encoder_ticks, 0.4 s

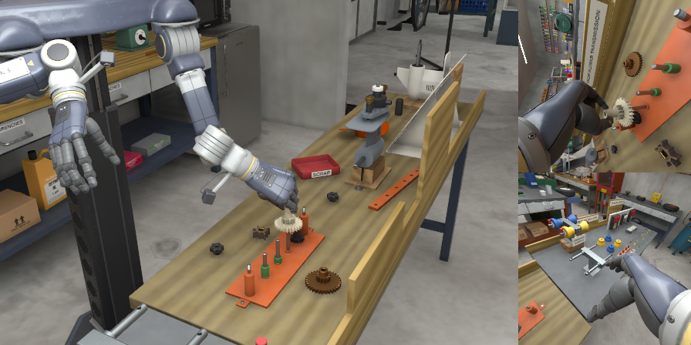R joints 60 91 -73 133 52 -102 122, 443 -221 324, 40 24 -88, 64 -77 8, 96, tips 15 -12 123, 21 106 124, 4 106 125, -13 107 122, -28 104 102. L joints -9 34 -26 80 -37 -100 19, 544 162 129, -11 61 -79, -98 -18 0, 7, tips 15 -31 124, 15 -61 125, 6 -45 63, -11 -43 56, -22 -42 51. Torso joints 595. Base. Camera 1270 -583 735, -66 60 -44, 68 73 -2
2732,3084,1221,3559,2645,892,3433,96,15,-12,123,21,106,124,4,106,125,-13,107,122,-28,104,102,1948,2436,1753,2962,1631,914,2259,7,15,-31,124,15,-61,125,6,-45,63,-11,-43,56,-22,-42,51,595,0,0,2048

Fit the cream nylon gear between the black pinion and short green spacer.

2732,3084,1221,3559,2645,892,3433,96,15,-12,123,21,106,124,4,106,125,-13,107,122,-28,104,102,1958,2417,1746,2977,1638,944,2237,0,16,-40,121,17,-51,122,6,-45,63,-10,-43,56,-22,-42,51,595,0,0,2048
